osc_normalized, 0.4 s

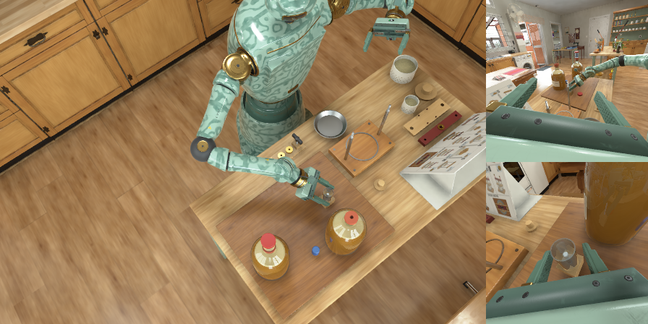R 628 -244 81, 70 44 -57, 53 -85 -1, 58. L 417 178 363, 45 -89 -7, -86 -41 -30, 110. Base. Camera 949 -731 1545, -39 20 -90, 62 78 -9

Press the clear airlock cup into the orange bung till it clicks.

[0.003, 0.001, 0.002, 0.000, 0.000, 0.000, 0.52, 0.000, 0.000, 0.000, 0.000, 0.000, 0.000, -1.00, 0.000, 0.000, 0.000]
